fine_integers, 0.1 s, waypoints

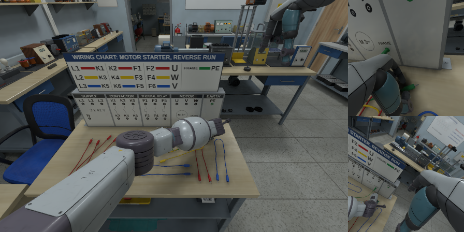R 654 -314 1390, 0 0 -100, 100 0 0, 83, tips 21 -14 152, 22 125 154, 8 54 93. L 866 -219 804, 18 -26 -95, -82 -58 0, 13, tips 24 -35 134, 26 -81 135, 9 -55 92. Base. Head 0 38. Camera 162 0 1520, 79 0 -62, 0 -100 0
65366,-31389,139007,22223,22199,44,8301,2141,-1375,15185,2204,12543,15413,834,5388,9306,86555,-21937,80435,26316,-13658,4172,1251,2426,-3510,13353,2605,-8134,13508,872,-5469,9234,0,0,0,-8,6632

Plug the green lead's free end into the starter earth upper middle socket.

65382,-31401,138970,22207,22204,19,8383,2125,-1353,15192,2186,12954,15255,832,5386,9294,86691,-21978,80023,26293,-13631,4267,1368,2417,-3534,13369,2603,-8139,13503,874,-5432,9165,17,-65,3,-39,6645
